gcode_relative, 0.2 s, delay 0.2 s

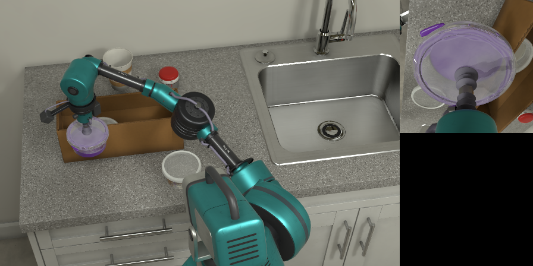R 576 -128 192, 4 -2 -100, 98 -20 5, 0. Camera -336 626 1427, 40 -55 -73, -81 -59 0

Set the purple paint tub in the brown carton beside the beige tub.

G91 G1 X-1.3 Y-47.0 Z0.6 A-0.7 B-1.7 C-4.7 S0.0
